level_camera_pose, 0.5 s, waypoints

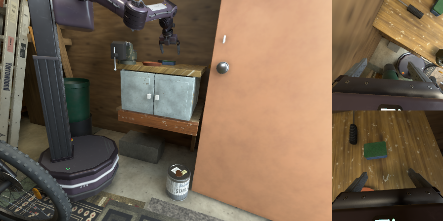R 29 -14 1175, 20 81 55, 94 0 -35, 110. L -309 -187 1546, 16 99 2, 14 0 -99, 110. Camera 982, 2 34 94, 100 -7 0
R507497544520581555594500465110 L423453637516599502514500401110

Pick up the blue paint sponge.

R504499568517583554596500471110 L422453637515599502514499401110
